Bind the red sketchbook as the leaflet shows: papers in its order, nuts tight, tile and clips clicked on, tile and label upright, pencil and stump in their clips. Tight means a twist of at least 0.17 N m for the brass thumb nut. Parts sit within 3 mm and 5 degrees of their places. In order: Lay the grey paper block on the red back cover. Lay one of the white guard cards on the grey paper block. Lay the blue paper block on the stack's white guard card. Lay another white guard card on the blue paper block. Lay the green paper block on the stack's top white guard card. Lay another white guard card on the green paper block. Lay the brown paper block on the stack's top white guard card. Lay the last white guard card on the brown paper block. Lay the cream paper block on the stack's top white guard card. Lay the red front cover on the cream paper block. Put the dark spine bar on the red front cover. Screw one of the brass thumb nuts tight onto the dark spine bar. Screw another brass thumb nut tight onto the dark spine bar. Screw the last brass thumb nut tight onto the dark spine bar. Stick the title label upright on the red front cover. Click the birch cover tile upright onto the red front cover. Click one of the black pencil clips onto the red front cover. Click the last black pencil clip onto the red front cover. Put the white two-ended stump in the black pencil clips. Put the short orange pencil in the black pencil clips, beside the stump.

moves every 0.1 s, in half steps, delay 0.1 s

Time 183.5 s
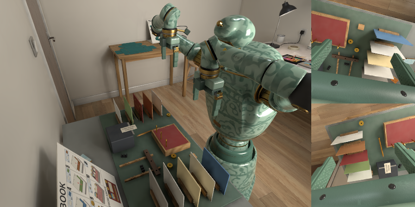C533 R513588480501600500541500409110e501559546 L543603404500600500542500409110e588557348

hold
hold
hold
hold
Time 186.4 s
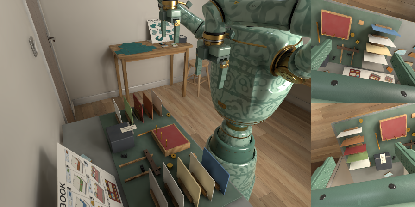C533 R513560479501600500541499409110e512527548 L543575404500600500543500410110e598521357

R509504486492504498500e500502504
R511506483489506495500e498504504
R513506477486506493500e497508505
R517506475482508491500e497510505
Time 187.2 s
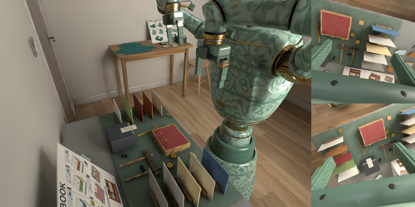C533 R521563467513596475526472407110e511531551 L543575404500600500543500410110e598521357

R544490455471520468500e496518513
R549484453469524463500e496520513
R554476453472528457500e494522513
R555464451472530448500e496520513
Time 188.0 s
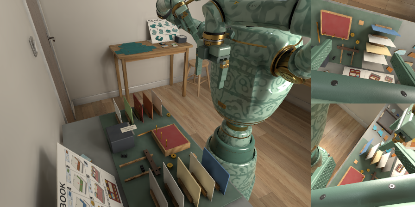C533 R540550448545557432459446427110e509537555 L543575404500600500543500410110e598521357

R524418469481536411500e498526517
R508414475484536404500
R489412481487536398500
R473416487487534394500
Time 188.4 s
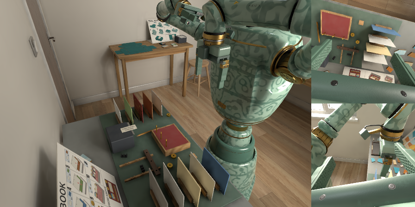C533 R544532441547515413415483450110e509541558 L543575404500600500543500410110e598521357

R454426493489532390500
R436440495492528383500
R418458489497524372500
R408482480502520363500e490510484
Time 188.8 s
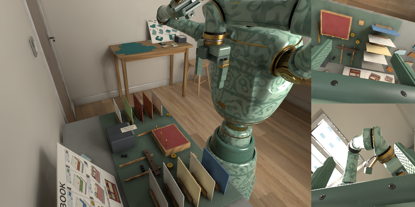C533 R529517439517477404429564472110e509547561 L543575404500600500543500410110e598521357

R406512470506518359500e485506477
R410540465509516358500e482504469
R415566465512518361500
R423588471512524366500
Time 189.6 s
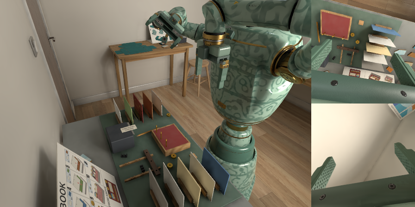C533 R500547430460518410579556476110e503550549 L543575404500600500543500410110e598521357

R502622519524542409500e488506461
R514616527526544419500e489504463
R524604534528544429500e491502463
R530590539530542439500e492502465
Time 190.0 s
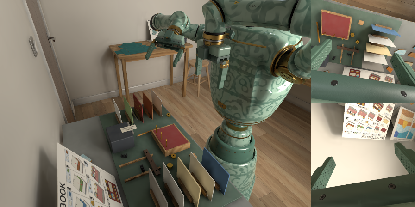C533 R501573435459559431588505453110e500551542 L543575404500600500543500410110e598521357

R533578543530540448500e493504468
R534570545530538457500e493506472
R534558545528534465500e497504470
R533546543527530471500e497502474
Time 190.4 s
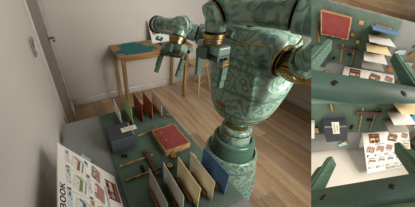C533 R508590445469585457569489428110e499552536 L543575404500600500543500410110e598521357

R532536540527528476500e495506473
R527528535525524481500e497504474
R525522530521520484500e498500481
R521516526517516488500e499502484
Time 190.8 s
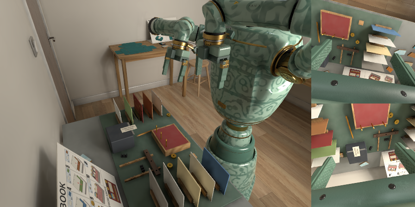C533 R515597454478596481550494413110e498554530 L543575404500600500543500410110e598521357

R518512522515512492500e498504486
R514508518512510494500e498504490
R509506513509508495500e499502493
hold
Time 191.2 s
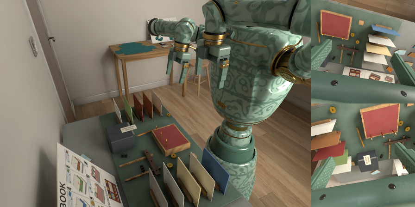C533 R518599457481598490543499410110e497554528 L543575404500600500543500410110e598521357

R503500504
hold
hold
L493510488497502505500
L484522472493504510500
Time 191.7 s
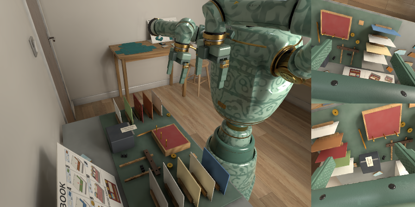C533 R518600458482598492542500409110e497554528 L543575404500600500543500410110e598521357

L474536452488506516500
L464548436482508523500
L457556424481510526500
L453560417480512528500
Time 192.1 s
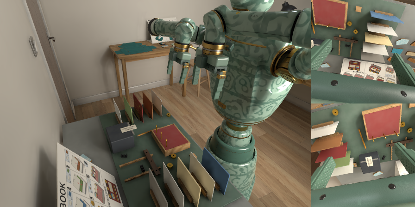C533 R518600458482598492542500409110e497554528 L536584392486599490538496408110e600531350

L453560417481512531500
L453560417480512532500
L452560419480512532500
L453558422482512533500
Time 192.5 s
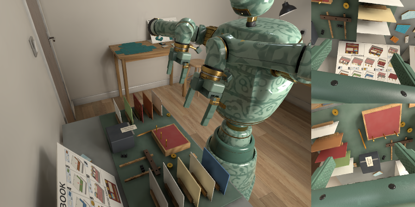C533 R518600458482598492542500409110e497554528 L525598374464591479531490405110e604546342

L456554425484510532500
L459550429487510531500
L461546434488510530500
L465542439490508526500
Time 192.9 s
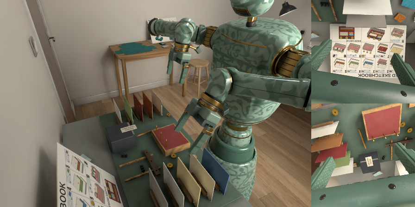C533 R518600458482598492542500409110e497554528 L516610358443578473526486404110e611560337

L474532452492506521500
L483520467493504514500
L492510485496502509500
L497502496
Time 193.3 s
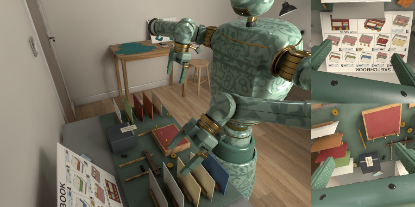C533 R518600458482598492542500409110e497554528 L511616349433569472524484404110e613565337

hold
hold
hold
hold
R496510500500484500500 L496508500502514492460
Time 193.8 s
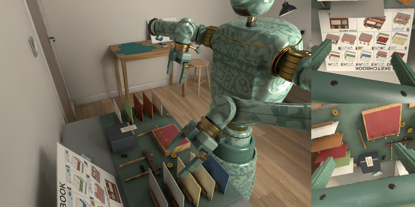C533 R518600458482598492542500409110e497554528 L510616349432568472524484404110e613565337

R490520497501466498500 L490518497502530481460e497486501
R481532498503446499500 L487530496503546470460e478480505
R473542496502430501500 L482536496505558462460
R470550497500420500500 L479540492500568458468
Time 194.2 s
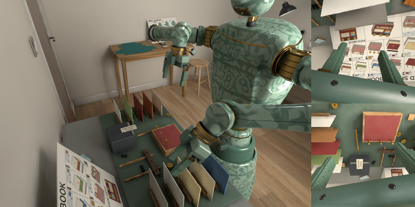C533 R515607457488598487573500432110e496568531 L507623348442581494490485402031e609562338

R469552496500414500500e511602519 L480540490497574456500
R470554497501410503500e517602511 L483542489491576454500
R470554497501410503500e521590503 L482540487483576456500
R472552498501414503500e521574499 L484538483479572461500
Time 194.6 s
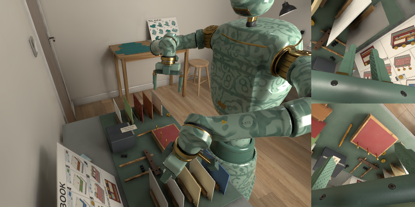C533 R509617456498599483599499484110e498584533 L504631345470595511441491420027e594564342

R474546499501424503500e521560494 L486534482476564466500
R480536499501440503500 L490526484479552474500
R488524501499456502500 L493518488482536482500
R494512499499476502500 L497510492489520490500
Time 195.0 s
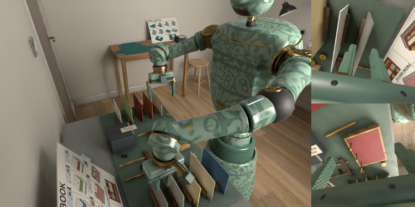C533 R504627456508599485592499538110e503599532 L500638342498600503410499456027e571570357

hold
hold
L501500498
hold
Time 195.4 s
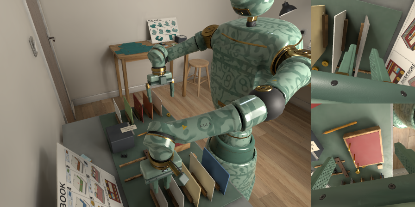C533 R504627456508599485591499542110e503599532 L500638341499600501409500459027e570570358

hold
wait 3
R502498501 L503498499
hold
hold
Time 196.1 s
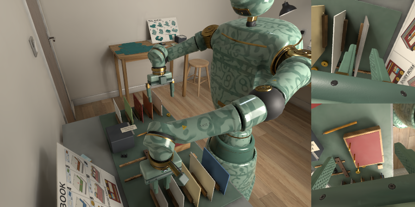C533 R504627456508599485591499541110e503599532 L500639341499600501409500459027e570570358

L500498500
hold
L502506501
L502524501498500499500
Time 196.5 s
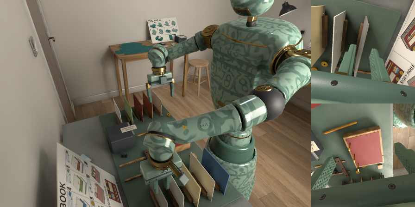C533 R504627456508599485591499541110e503599532 L500639341499600501409500459027e570570358

L502540501
L501544503
L501536503500500500492
L502518501
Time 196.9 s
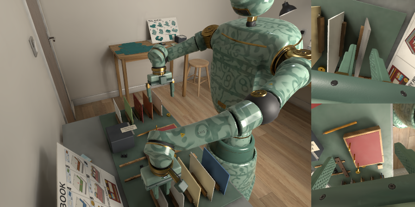C533 R504627456508599485591499541110e503599532 L500647341500600500409500459027e569574360

R502498501
L500498500
L500498500498500499482
hold
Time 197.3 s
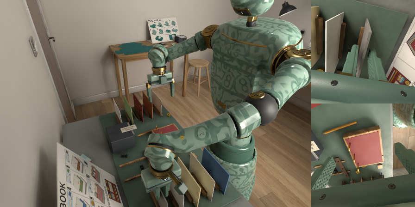C533 R504627456508599485591499541110e503599532 L500648341500600500409500458003e568576361

L502498501500500500500
L502500501
L500494500
L500478500
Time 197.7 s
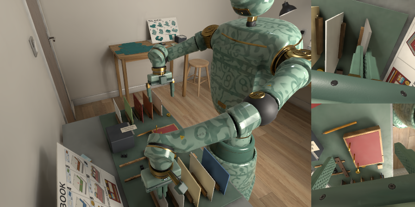C533 R504627456508599485591499541110e503599532 L500648341500600500409500458003e568576361

L500460504
L498446513
L500440518498500504500
L514442518493500514500
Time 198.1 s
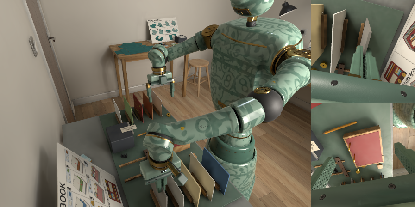C533 R504627456508599485591499541110e503599532 L500638343499600499409499459003e571570358

L530446517490500522500e580444436
L540446524490500526500
L539442548486500533500
L535442575483500539500
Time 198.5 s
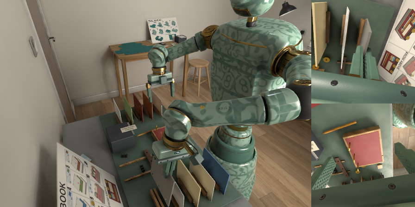C533 R504627456508599485591499541110e503599532 L506627348482598491411480459003e584561347

L524460598485500535500
L509476609487500531500
L503482613488500530500
L505486614488502530500
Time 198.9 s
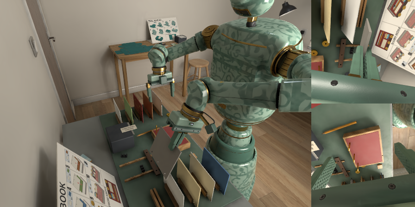C533 R504627456508599485591499541110e503599532 L510619369457588480420453463003e594555343

L507492614484502532500
L509504609483500534500
L515524603483498539500
L519540594481500544500
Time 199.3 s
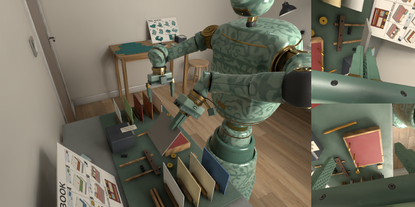C533 R504627456508599485591499541110e503599532 L511619393437572470435430471003e583554349

L523554582480500546500
L526564575479500548500
L528570571479500548500
L528568571480500546500e499686571
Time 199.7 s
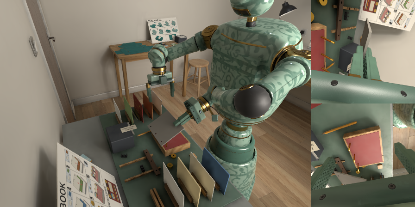C533 R504627456508599485591499541110e503599532 L517634412415537461467407485003e563582368

L529564565479500543500e539686561
L529558554482500538500e554654553
L525546541486500529500e545604544
L515530525489500517500e530556530
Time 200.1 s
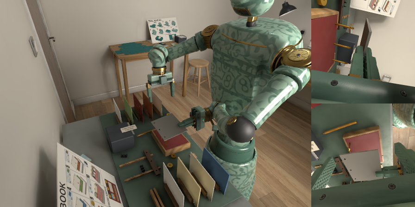C533 R504627456508599485591499541110e503599532 L523645425409507458494400496003e572614381

L506514510
hold
L502502496500500500500
hold
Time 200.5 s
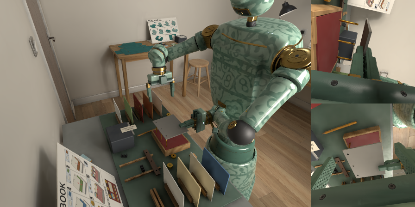C533 R504627456508599485591499541110e503599532 L524647427409503458497400499003e573617383

hold
hold
R498502517502498501460 L502508501
R493506537505498503460 L501518503502502501500
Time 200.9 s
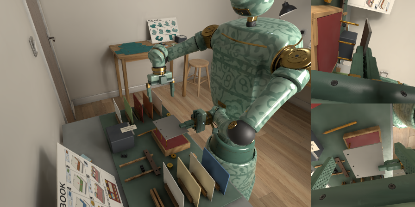C533 R504627456508599485591499541110e503599532 L524647426409503458497400499003e573617382

R487510558509500504460 L501516503e504508502
R485514577511500505460 L499508502e507508499
R481516593513500504460 L500506500e506506501
R478516600513500504487 L500504500e504504500
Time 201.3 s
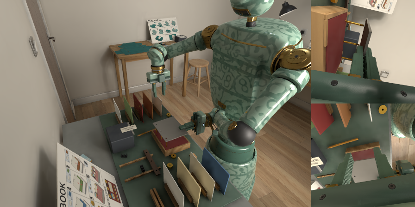C533 R501630470505600492591499542028e504598542 L523650427409503459498400498003e574619383

R476520604513500504500 L502504501e507506499
R477522602513498506500 L503504499e509508500
R481528591511498505500 L503506499e507506499
R487532574 L500508500e506506501
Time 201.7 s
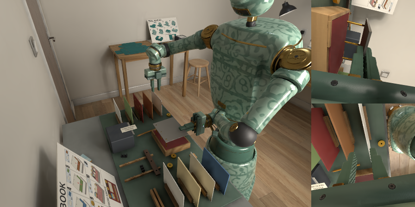C533 R496634492501600500590499543026e511596559 L524652427409503459498400498003e576620383

R489528555
R492520536
R496510518
hold
